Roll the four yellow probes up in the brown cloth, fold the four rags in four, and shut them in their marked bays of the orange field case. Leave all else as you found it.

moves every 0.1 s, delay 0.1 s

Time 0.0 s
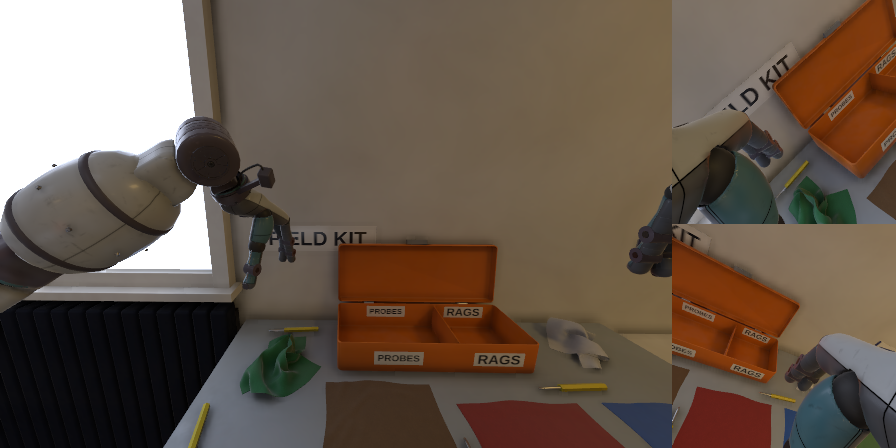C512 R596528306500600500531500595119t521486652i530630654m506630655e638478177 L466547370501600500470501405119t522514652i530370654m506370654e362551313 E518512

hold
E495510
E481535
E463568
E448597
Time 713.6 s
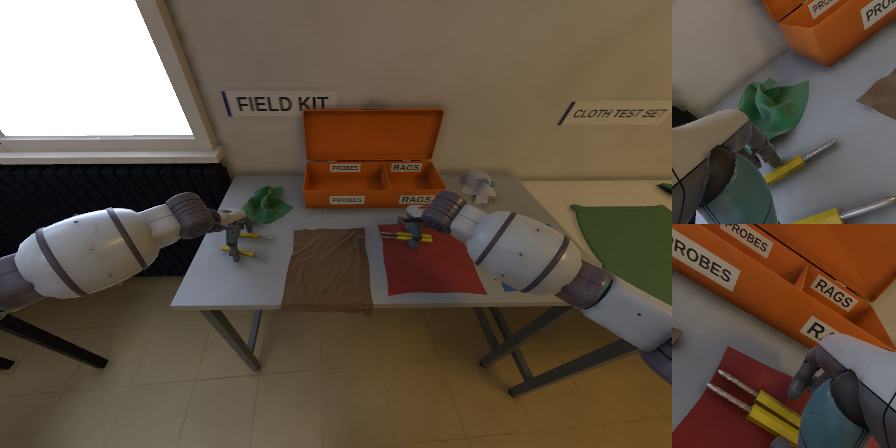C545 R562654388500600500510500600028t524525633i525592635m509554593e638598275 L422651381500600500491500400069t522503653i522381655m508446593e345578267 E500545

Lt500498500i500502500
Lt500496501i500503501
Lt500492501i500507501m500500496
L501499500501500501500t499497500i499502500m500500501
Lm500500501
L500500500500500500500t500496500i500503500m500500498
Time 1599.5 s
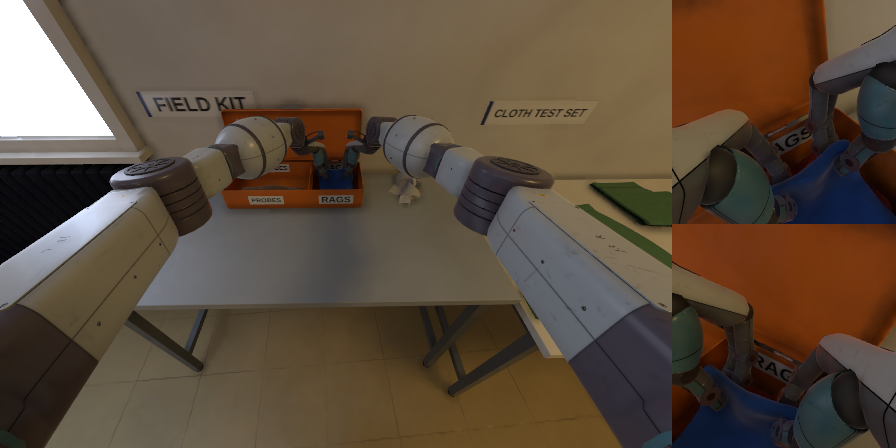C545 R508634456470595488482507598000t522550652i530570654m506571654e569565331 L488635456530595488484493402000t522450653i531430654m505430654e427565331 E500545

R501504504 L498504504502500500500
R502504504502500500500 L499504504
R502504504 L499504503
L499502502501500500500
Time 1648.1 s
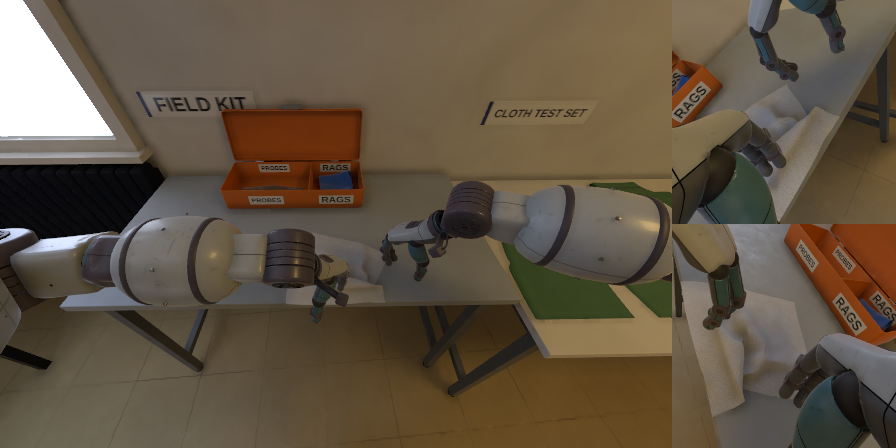C545 R545634346512598487431518571067t521515653i530602655m506602654e654559275 L498639323493598484456483412087t522495653i530388654m506387654e373578302 E500545

R503505519501490501500t500498500i500501500m500501500 L529504498500494500500t500501500i500501500m500501500e532514518
R500509520501491500500t501496500i500504500m500504500 L529504498501494500500t500501500i500499500m500502500e533513517
R499511519501491500500t501498500i500501500m500501500 L528504498501494500500t500501500i500499500m500502500e533513516
R497511519501491501500t500496500i500504500m500504500 L529504498501493500500e534513515
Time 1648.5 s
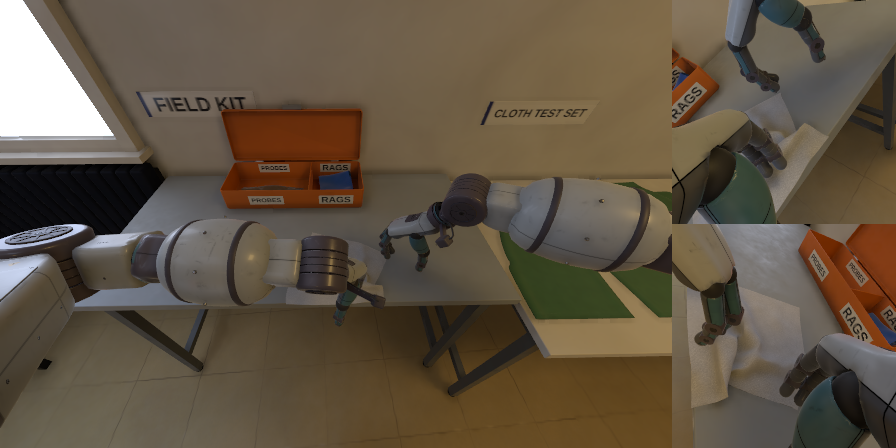C545 R546636353513599489423517562073t521512653i530605655m505605654e652560278 L508640322494599484463483409084t521494653i530390654m506389654e383583308 E500545

R498512518501492501500t500498500i500501500m500501500 L529505497500493500500i500502500
R498514515501493500500t500497500i500503500m500503500 L528506497500494500500t500498500i500502500m500501500
R499517510500495500500 L526508497500494501500t500494500i500505500m500502500
R499517505 L519513498500495500500t500499500i500501500m500501500
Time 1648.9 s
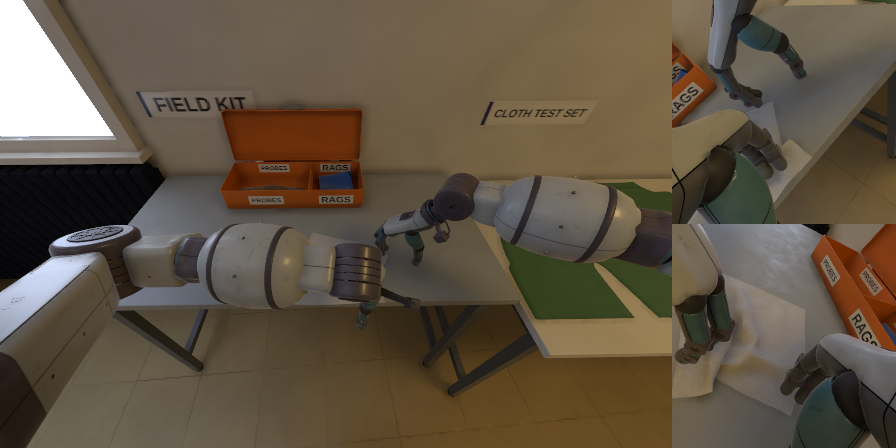C545 R545642359513599491417516553078t521509653i530607655m505607654e648562282 L520643321495598483472483406080t522492653i530392654m506391654e397588313 E500545

R500516502 L512516499501496500500t500501500i500499500
R500512500501500500500 L505515499e507507499
R500508500 L503510498500499500500
L501505500500499500500i500499500
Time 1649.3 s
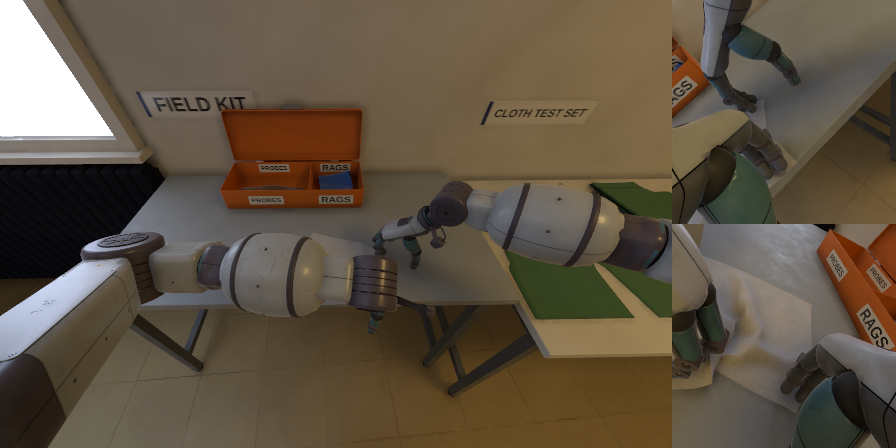C545 R545647360513599491416516552080t521508653i530608655m505608654e647565284 L524648320496599483477483404079t521492653i530392654m506392654e404593314 E500545

Lt500501500
hold
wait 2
R500501500 L500501500
R500502500 L500502500
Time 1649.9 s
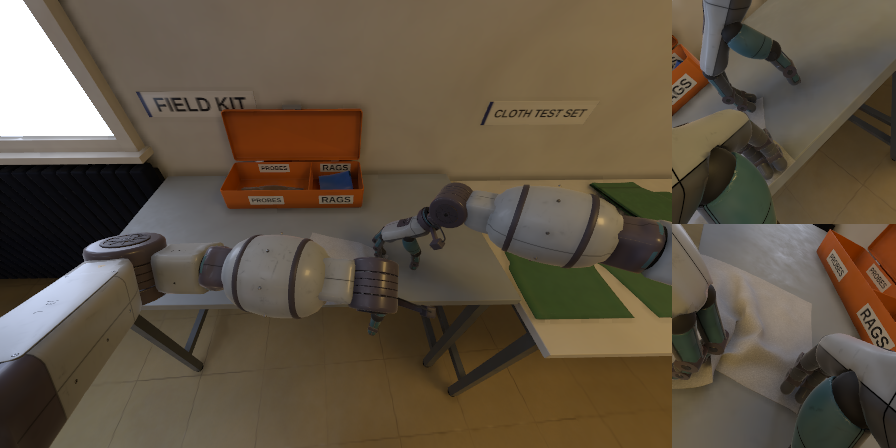C545 R545648360513599492416516552080t521508653i530608655m505608654e647565283 L525649320496598483477483404080t521492653i530392654m506392654e405594314 E500545

R500503500 L500502500
R500503500 L500503500
R500503500
R500503500
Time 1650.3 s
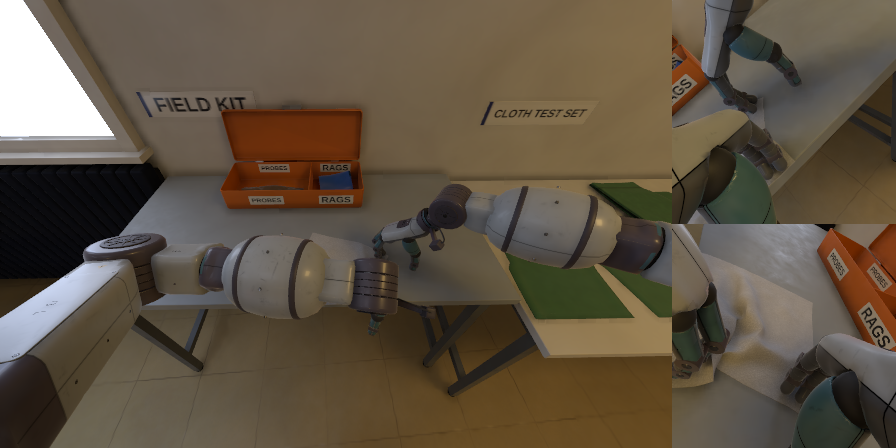C545 R545649360513599492416515552080t521508653i530608655m505608654e647566284 L525650321496599484477483404079t521492653i529392654m506392654e405594314 E500545

R500503500 L500502500
R500503500
Lm499499501
Ri500501500 Li501499501
hold
L499503500m500498500
hold
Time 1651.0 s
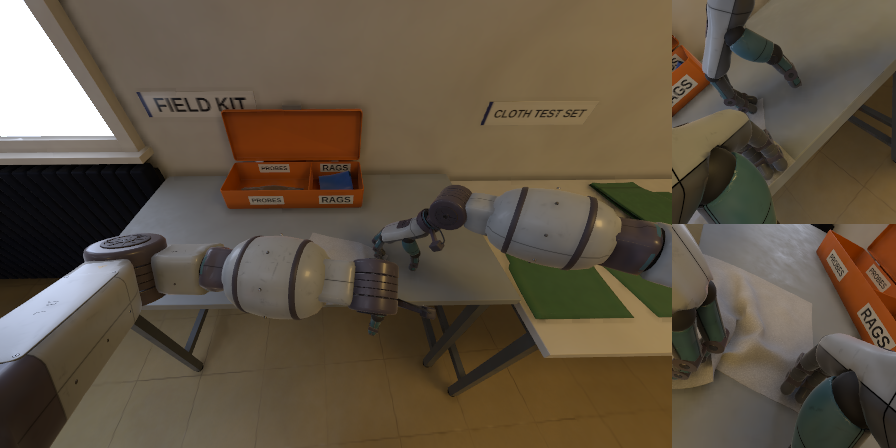C545 R544649361512599492416515552080t521508653i530607655m505608654e647566284 L525650321496599484477484404080t521492653i530392655m505392655e405594314 E500545

Li501498500
Ri500502500
R500503502499499499500 Li501498499
R500503503 L500502501
R500503506499498499500 L500502501
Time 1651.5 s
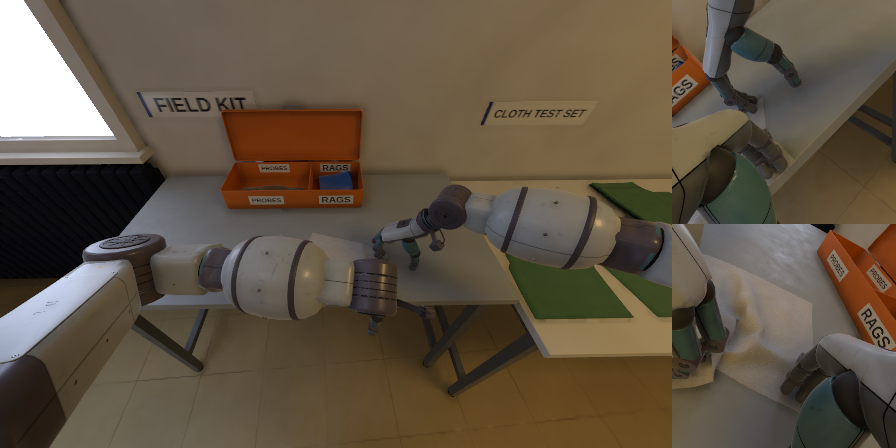C545 R544649361512599492415515551080t521508653i530607655m505608654e647566284 L525650321496599484477484404080t521492653i530392655m506391655e404594314 E500545

R500503508500496499500 Li500499500
R500503510500495499500 L500503500m500500499
R500503511499495499500i500503500
R500503512499495499500
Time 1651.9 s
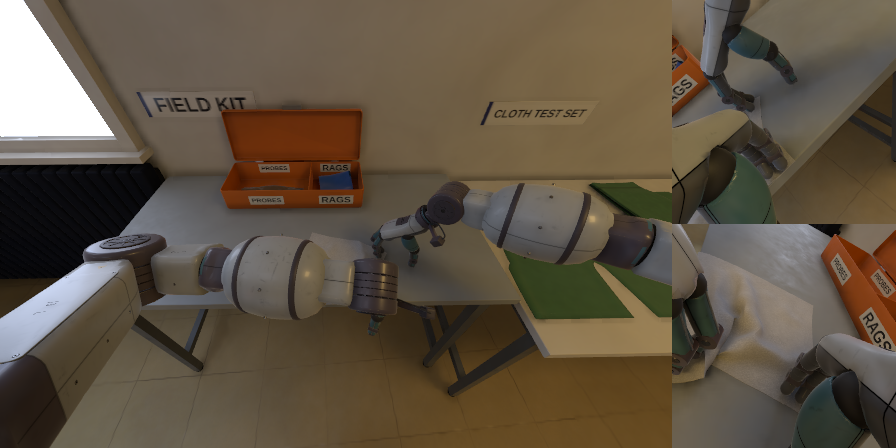C545 R544649364513599493413514547080t521508653i530608655m505608654e645567285 L525650321496599484477484404081t521492653i530391654m506391654e405594314 E500545

R500503513499495498500 L500502501m500500501
R500503512500495498500
R500503512500495499500 L500503501
R500503512500495499500 Li499500500
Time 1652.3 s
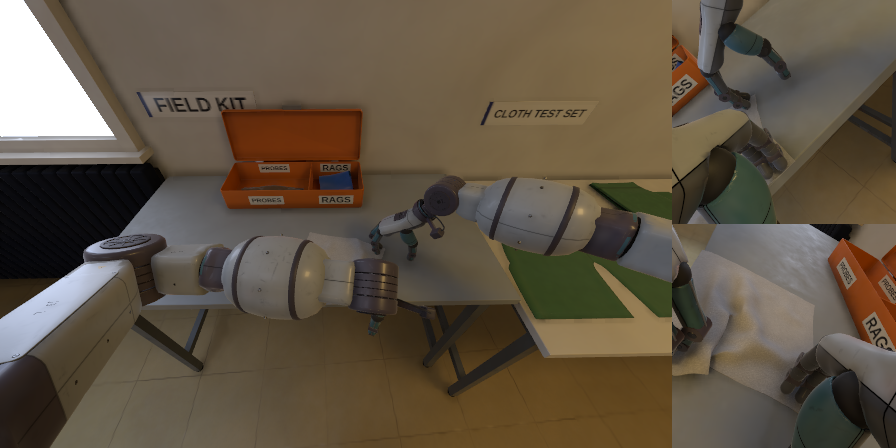C545 R544649369514599494410515540080t521508653i530609655m505608654e643567289 L525650321496599484477484404080t521492653i530391654m506391655e405594314 E500545

R500503513499495498500
R499503513499495498500i499501500
R499503513500495499500
R499503512500495499500
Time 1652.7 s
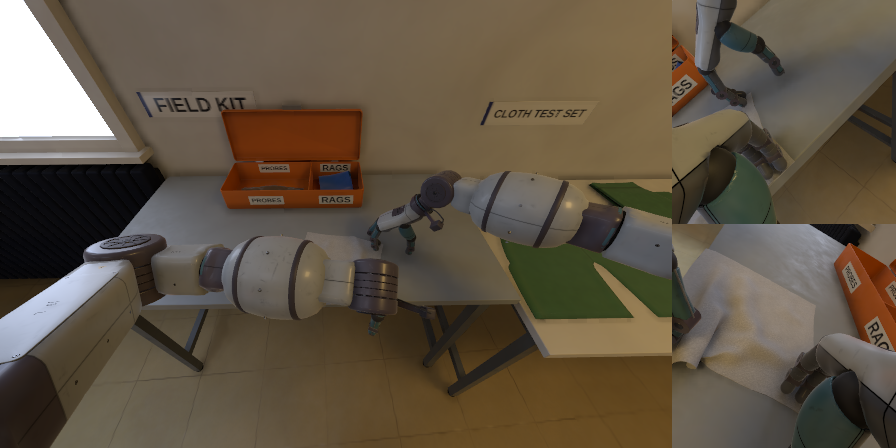C545 R544649374514599494407515533080t521508653i530609655m505608654e639568292 L525650321496599484477484404080t521492653i529392654m506392655e405594314 E500545

R499503512500495499500 Li500500501
R498503512500495498500 L499503500499500500500
R498503512500495498500i500500499
R497503512500494499500 L499503501i501499500
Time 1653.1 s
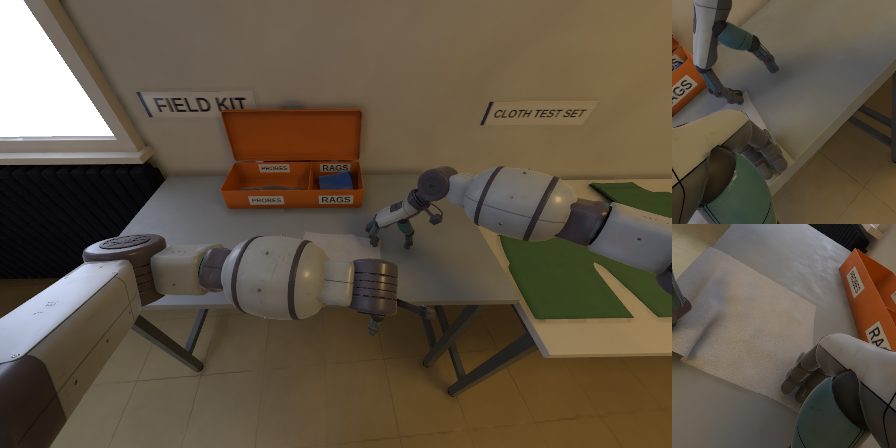C545 R543649378515599495405516526080t521508653i529609655m505608654e636569296 L525650321497599484477484404080t521492653i529392655m506391655e404594314 E500545

R497503513500494499500i500501500
R498503512500494499500
R497503512500494499500
R497503512500494499500
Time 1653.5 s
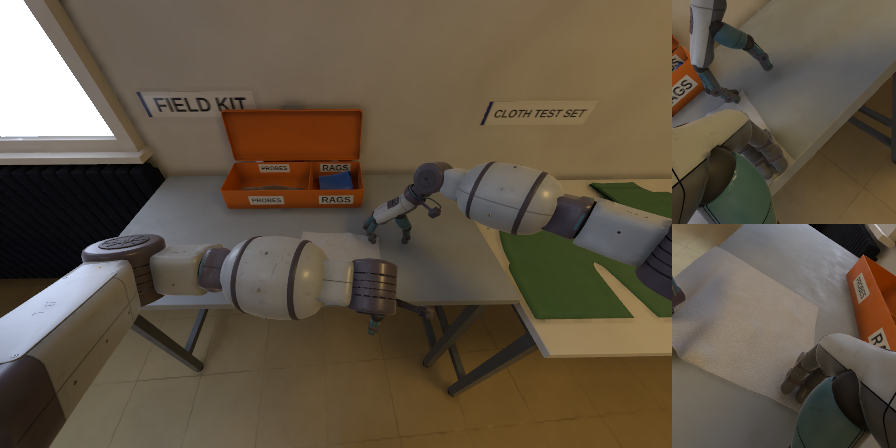C545 R542649383515599497403515518080t521508653i530608654m506608654e632570299 L525650321497599484477484404080t521492653i530392655m506391655e404594314 E500545

R497503512500495499500m501501501
R497503512500495498500
R497503512500494498500i500501501 Li500499499
R497503511500495499500
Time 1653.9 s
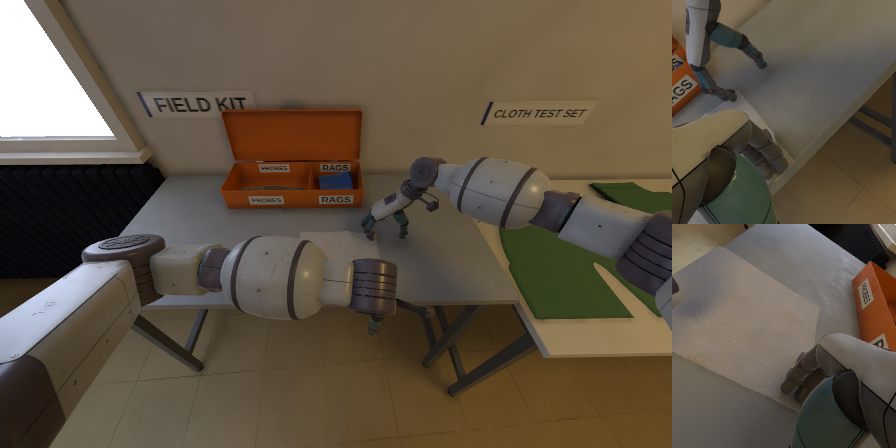C545 R541649387515599498402515511080t521508653i530608654m507608655e628571303 L525650321497599484477484404080t521492653i530392655m506391655e404594314 E500545

R497504509500496499500m499501500
R498503507500497499500 Li499499500
R499503505500498498500
hold
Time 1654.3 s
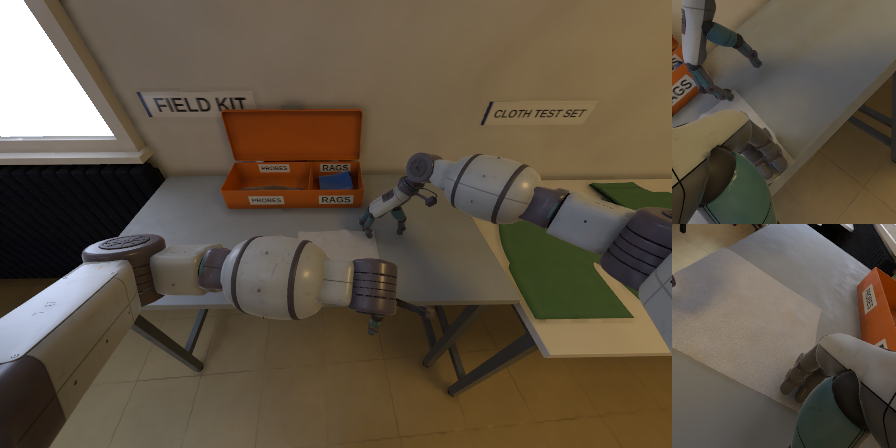C545 R539649390515599499401515505080t521508653i530608655m506609655e624572306 L525650321496599484477484404080t521492653i530392654m506392655e404594314 E500545

hold
R501504501500500499500
Ri500501499 Li500499501
hold
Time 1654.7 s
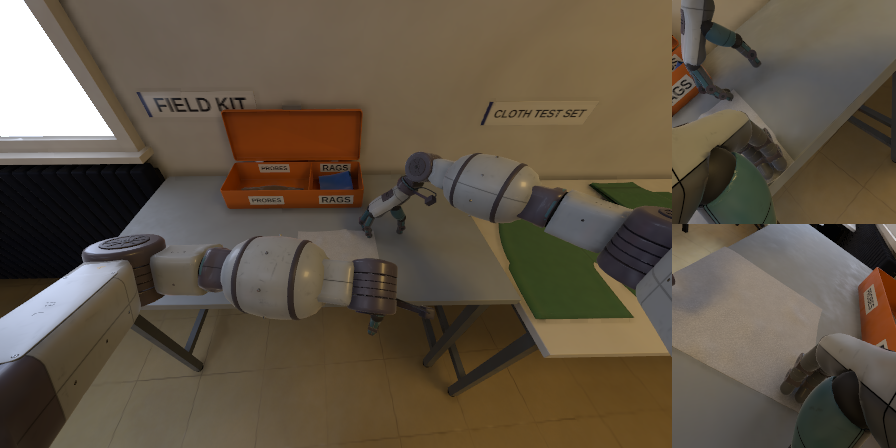C545 R539649391515599499401515504080t521508653i530608655m506609655e623572306 L525650321496599484477484404080t521492653i530392654m506392655e404594314 E500545

R500502501 L500502500500500500500i500500501m500501500
R500498501 L500499500
R500492500500501499500i499501500m500499500 L499495500501500500500t500499500
R500483498500502500500 L497489500504501499500t500498500
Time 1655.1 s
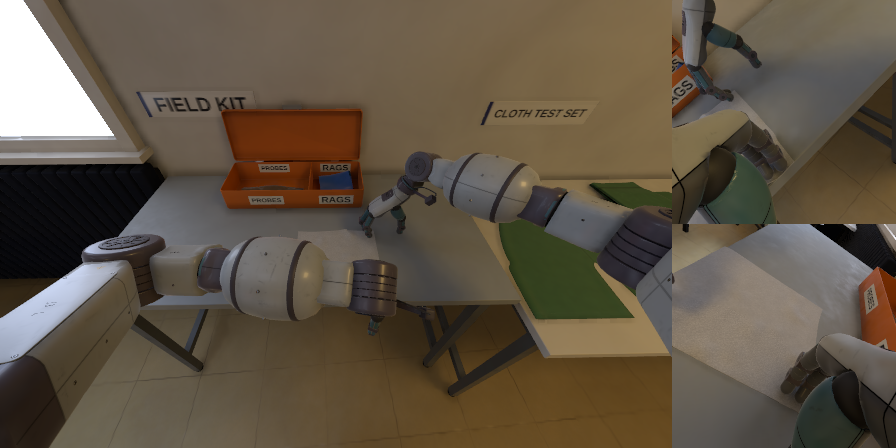C545 R539648390516599499401516504081t521508653i530609654m506609655e623572306 L525649321497599485477484404080t521492653i529392655m506392655e404594314 E500545

R500476494501504501500i500499500 L494485499507501499500t500491500i500504500m500503500
R501476484502509504500 L489487497510501498500t500500499i500500499m500501500
R502480474502514507500e533492473 L484492497512502497500t500498500m500502500
R503485469502516509500e537494466 L481496496512503496500t500504500i500499500m500499500
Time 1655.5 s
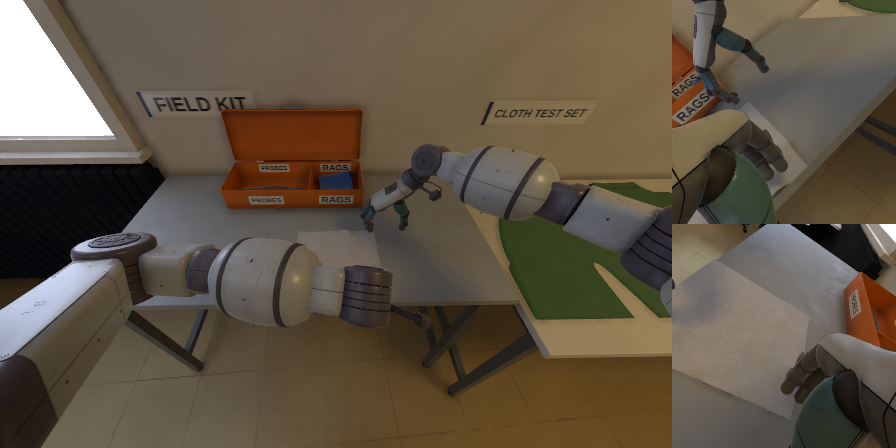C545 R540640386513599499402513514080t521508653i530608654m506608655e629569303 L521644321499600496475496403074t521488653i529393655m506394655e401593313 E500545

R502486469502516510500m500501500e536495464 L481497497512503496500
R502487469503516510500 L480498497512503496500e472497486
R501488469503516510500 L480499498513502496500m500499500e472498484
R500490469504515511500 L480498498513502496500e472498482
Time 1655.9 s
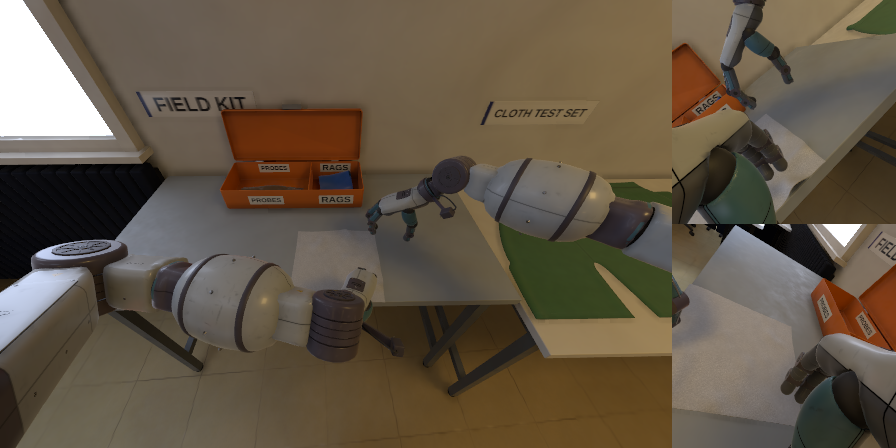C545 R540634374500600502407499536080t521508653i530608654m506608655e643566288 L513642320505599514471514405077t521491653i529393655m506393655e390592308 E500545

R498495468505514511500 L480499497512503496500e472499480
R495499467507513511500 L480499497512503496500e471500478
R492501467508512512500 L479500497513502496500t500501500i500499500e470500476
R492501468509511512500 L478502497513502496500
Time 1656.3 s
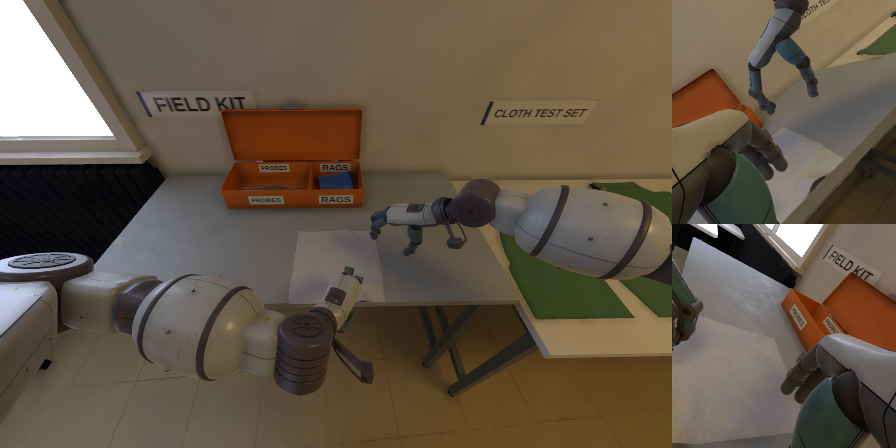C545 R537632360485598514419480555080t521508653i530608654m506609655e656566269 L505641320512594533469535412078t521491653i529393655m506393655e375591298 E500545

R492502469509511511500 L477504497512502495500t500501500m500499500
R492503470508510510500 L478505498511502495500t500501500
R492503472508510509500e507520468 L479505498510502496500e473498472
R493504474508510509500e505519470 L479505498510502496500t500501500i500499500m500499500e476496474
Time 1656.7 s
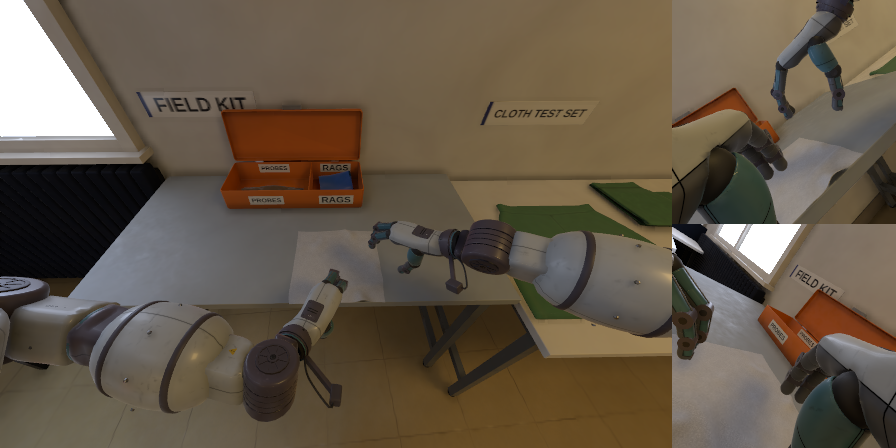C545 R534632349474592528433462563080t521508653i530608654m506609655e660572255 L496642320518586547469550419080t521492653i529392655m506392655e363591286 E500545

R492505475508509509500e503521471 L479505499510501496500t500501500e477496473
R493506475508509508500t500499500i500501500e501523471 L479506498510501496500t500502500i500499500m500498500e478497472
R493507476509509507500e499525471 L480505498510502496500m500499500e480496474
R493511476510508507500e497527472 L481505498510502495500e481496475
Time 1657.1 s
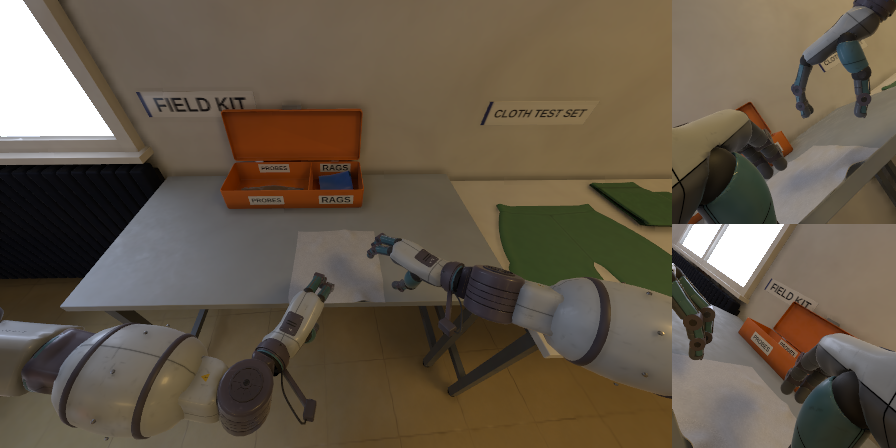C545 R531633340469586540445449566081t521507653i530608654m506609655e661578246 L489643319523579557470561427082t521493653i529391655m506390655e356589278 E500545

R493513477510507507500t500499500i500502500m500502500e495528472 L480505499510502495500i500499500m500499500e483496476
R494514477511507507500e494528473 L479506499510501496500e485496477
R493515476512508507500t500499500e492528474 L480507499510501496500t500502500i500498500m500498500e487496479
R492517474513509507500t500498500i500501500m500501500e488533472 L482512500511501495500e492501483
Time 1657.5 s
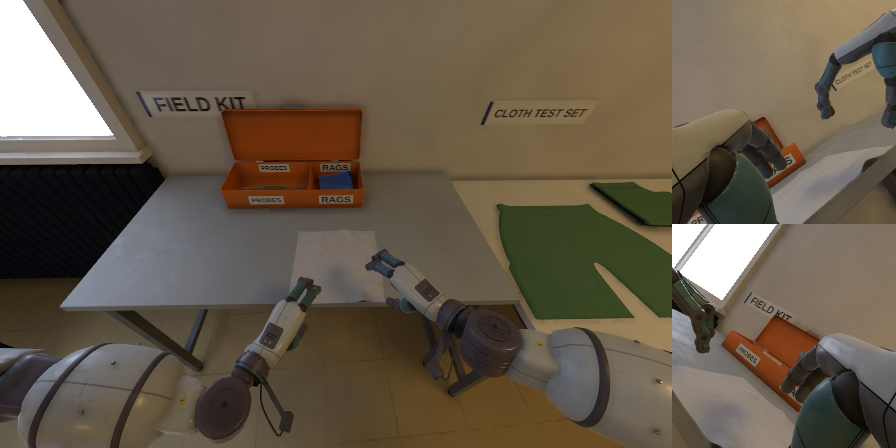C545 R528636331465575555458434562083t521506653i530610654m506610655e660587235 L481644319529569567472573437084t521494653i530390655m506390654e349587268 E500545

R492518474514509508500e484538468 L483518500511501495500i500498500e497506488
R493525477514508508500t500498500i500502500m500502500e481541468 L488525500511501495500t500501500m500499500
R494531481513507507500i500501500m500501500e479539472 L492528502510500496500t500502500i500498500m500498500
R496539489511505506500t500498500i500502500m500502500e479534481 L495529506509500496500
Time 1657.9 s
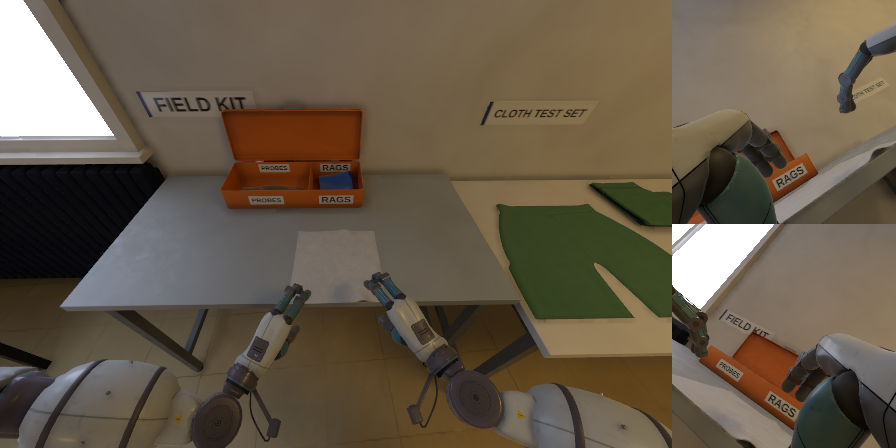C545 R525643322464559572472419552087t521505653i530612654m506612655e655601223 L475652319535555576477583450087t521496653i530388655m506388654e347589262 E500545

R499543498509502504500i500501500 L496527511507500497500
R500539512506501502500 L497521519504500498500
R500532523503500501500 L498515525
R500520529 L500508526
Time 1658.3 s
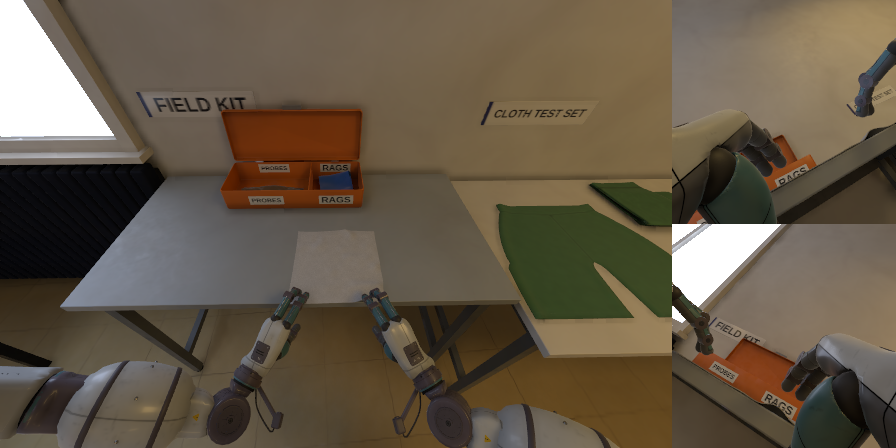C545 R524658323463548579478412543089t521503653i530613654m506613655e647613218 L473661325537547580480588457090t521497653i530387655m506387654e352596264 E500545

R501513528500500500500 L500507522e506501510
R501508522 L500505516e504500509
R500505516 L500503511
R500503508 L500501506
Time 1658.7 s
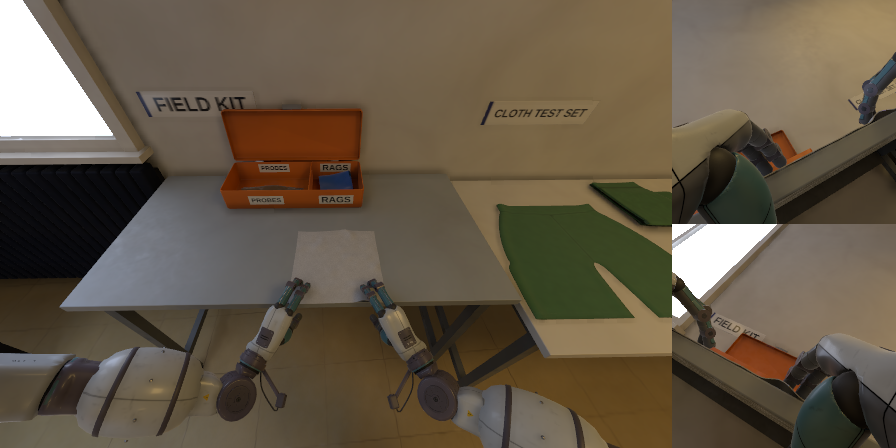C545 R524663333462547580479412542089t521503653i530613654m506613655e643618223 L473664333537548580480588457090t521497653i530387655m506387654e354596268 E500545

R500500503
hold
hold
hold
L500501500
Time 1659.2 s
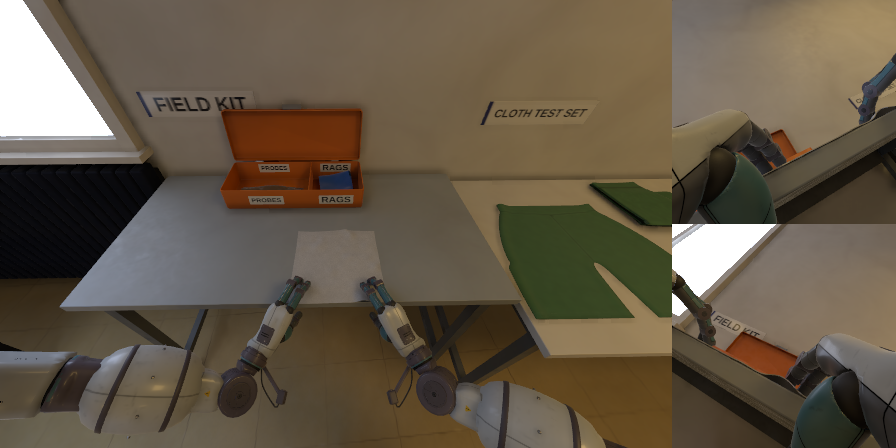C545 R524663334463548580479412543089t521503653i530613654m506613655e642619224 L473664334537548580480588457090t521497653i530387655m506387654e354596268 E500545

R500501500 L500502500
L500503500
R500501500 L500503500
R500501500 L500503500
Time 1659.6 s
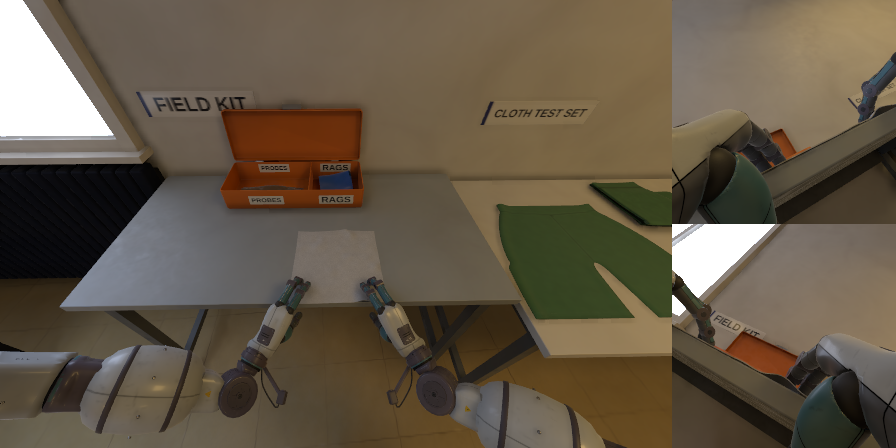C545 R524663334463548580479412543089t521503653i530613654m506613655e642619224 L473665334537548580480588457090t521497653i530387655m506387654e354597268 E500545

L500503500
R500501500 L500503500
L499503500
R500501500 L499503500
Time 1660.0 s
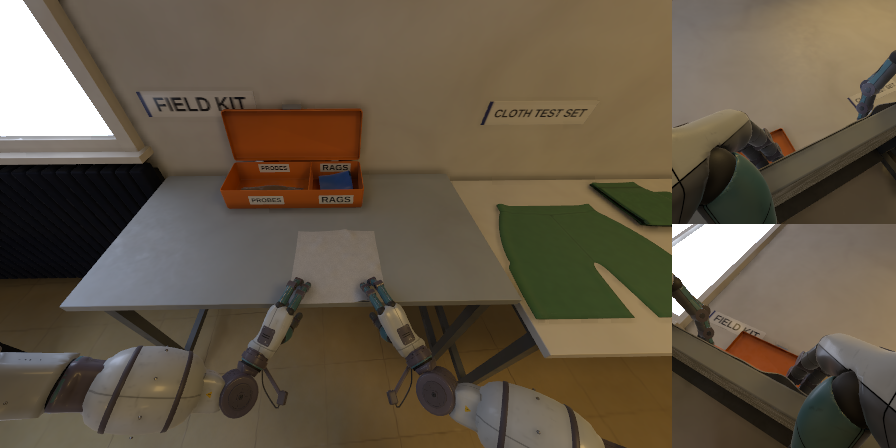C545 R524663334463548580479412543089t521503653i530613654m506613655e642619224 L473666334537548580480588457091t521497653i530386655m506386654e355597268 E500545

L500504500500500500500i500502500m500501500
R500501500
R500502500 Li500503500m500502500
R500502498 L500502499i501504500m500503500
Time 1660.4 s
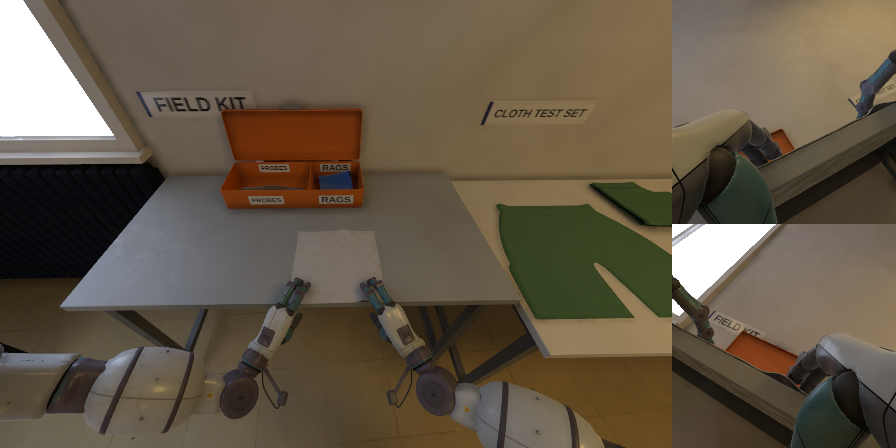C545 R524664335463548580479412542090t521503653i530614654m506614655e642619224 L473666334537547580480588457093t521497653i530384654m506385654e355598268 E500545

R500501496 L500502496i501505500m500504500
R501501494i500499501 L500503494
R501501494 L499503493i500506500
R501501494i500498501 L499503493m500505500
